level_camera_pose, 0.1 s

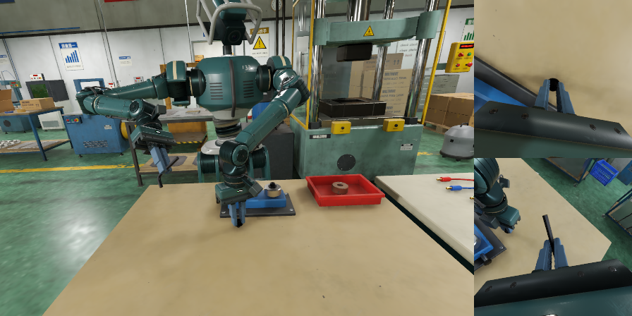R -203 228 568, 40 65 -65, -55 -40 -73, 7. L -19 407 584, 0 100 1, -91 0 -42, 15. Base. Camera 434, -2 34 94, 100 5 0
R449557392540565435445460427007 L495602396500600501409500458015 B500500500

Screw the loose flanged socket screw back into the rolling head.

R449557392540565435445460427000 L495599396500600500409500459000
